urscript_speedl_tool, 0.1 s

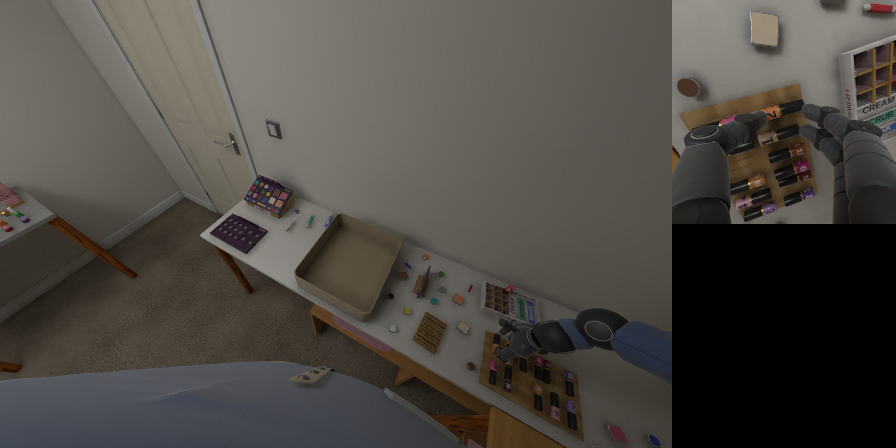R 601 897 201, 10 98 17, 71 -19 68, 44, tips 0 -34 177, 15 32 178, -15 33 178. Base. Camera 968, 0 76 65, 100 1 0

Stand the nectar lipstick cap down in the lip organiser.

speedl(in_tool([-0.004, -0.020, -0.012, -0.61, 0.26, 0.93]), a=5)
rq_move(211)
set_thumb([0.000, -0.016, 0.000])
set_index([0.000, 0.018, 0.000])
set_middle([0.000, 0.019, 0.000])
set_base([0.000, 0.000, 0.00])
